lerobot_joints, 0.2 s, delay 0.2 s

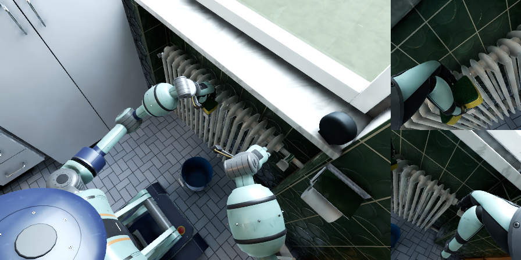R joints 127 36 -99 97 -92 81 -119, 570 -132 853, 0 0 -100, 100 0 0, 96, tips 15 -12 123, 21 106 124, 4 106 125, -13 107 122. L joints 75 24 -37 84 37 -96 30, 690 195 765, 11 0 -99, -99 1 -11, 45, tips 15 -13 125, 21 -73 126, 4 -72 126, -13 -68 122. Torso joints 21. Camera 269 -204 1554, 31 36 -88, 75 -66 0
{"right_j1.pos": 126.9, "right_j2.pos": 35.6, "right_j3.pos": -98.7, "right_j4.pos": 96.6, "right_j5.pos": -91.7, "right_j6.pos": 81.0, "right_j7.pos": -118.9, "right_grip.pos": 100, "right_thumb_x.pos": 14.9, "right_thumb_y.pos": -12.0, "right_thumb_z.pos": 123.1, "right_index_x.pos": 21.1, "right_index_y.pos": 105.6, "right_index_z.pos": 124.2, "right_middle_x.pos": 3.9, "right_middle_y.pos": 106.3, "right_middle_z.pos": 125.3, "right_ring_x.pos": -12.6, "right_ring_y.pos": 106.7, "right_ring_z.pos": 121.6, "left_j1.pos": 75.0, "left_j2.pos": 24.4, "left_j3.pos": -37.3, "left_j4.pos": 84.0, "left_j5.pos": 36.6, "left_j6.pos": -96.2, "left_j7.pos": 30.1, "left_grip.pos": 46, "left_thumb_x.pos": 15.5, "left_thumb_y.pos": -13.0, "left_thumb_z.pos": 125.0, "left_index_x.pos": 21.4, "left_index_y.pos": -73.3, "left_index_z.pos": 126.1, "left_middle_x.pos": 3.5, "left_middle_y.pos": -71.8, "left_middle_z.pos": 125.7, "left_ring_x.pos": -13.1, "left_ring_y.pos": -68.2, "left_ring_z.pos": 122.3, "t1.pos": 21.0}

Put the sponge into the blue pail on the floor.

{"right_j1.pos": 126.9, "right_j2.pos": 35.6, "right_j3.pos": -98.7, "right_j4.pos": 96.6, "right_j5.pos": -91.8, "right_j6.pos": 81.0, "right_j7.pos": -118.9, "right_grip.pos": 100, "right_thumb_x.pos": 14.9, "right_thumb_y.pos": -12.0, "right_thumb_z.pos": 123.1, "right_index_x.pos": 21.1, "right_index_y.pos": 105.6, "right_index_z.pos": 124.2, "right_middle_x.pos": 3.9, "right_middle_y.pos": 106.3, "right_middle_z.pos": 125.3, "right_ring_x.pos": -12.6, "right_ring_y.pos": 106.7, "right_ring_z.pos": 121.6, "left_j1.pos": 71.4, "left_j2.pos": 28.8, "left_j3.pos": -34.6, "left_j4.pos": 96.3, "left_j5.pos": 39.2, "left_j6.pos": -102.9, "left_j7.pos": 33.7, "left_grip.pos": 31, "left_thumb_x.pos": 15.1, "left_thumb_y.pos": -21.0, "left_thumb_z.pos": 123.7, "left_index_x.pos": 21.4, "left_index_y.pos": -70.4, "left_index_z.pos": 125.7, "left_middle_x.pos": 3.6, "left_middle_y.pos": -70.2, "left_middle_z.pos": 125.4, "left_ring_x.pos": -12.9, "left_ring_y.pos": -65.6, "left_ring_z.pos": 121.8, "t1.pos": 21.0}
